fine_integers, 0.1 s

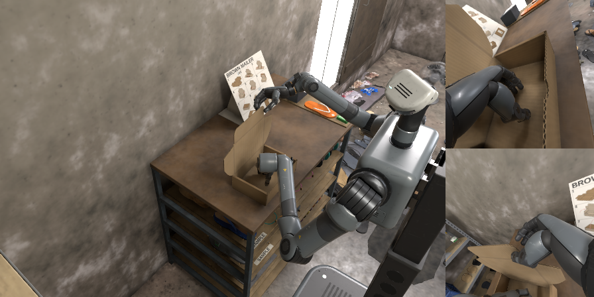R 604 -124 282, -3 91 -42, 100 0 -7, 26, tips 17 26 123, 25 68 125, 6 68 125, -14 68 121. L 492 -20 18, 0 0 -100, -55 84 0, 47, tips 16 -13 123, 26 -77 124, 6 -77 124, -15 -78 121. Base. Camera -35 1011 1249, 44 -59 -68, -80 -59 0
60416,-12394,28216,-15420,-14721,-9069,2554,1690,2588,12320,2542,6787,12453,560,6797,12480,-1445,6784,12088,49229,-2000,1844,8989,-30094,13,4725,1619,-1309,12316,2630,-7700,12416,560,-7667,12397,-1534,-7775,12107,0,0,0

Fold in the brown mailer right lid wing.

59926,-11539,28099,-15386,-14917,-9265,1727,1690,2988,12320,2542,6387,12453,560,6296,12480,-1445,6284,12088,49162,-1770,162,8937,-30085,-22,3224,1719,-1999,12316,2631,-7577,12451,560,-7684,12405,-1529,-7793,12110,-1,0,5
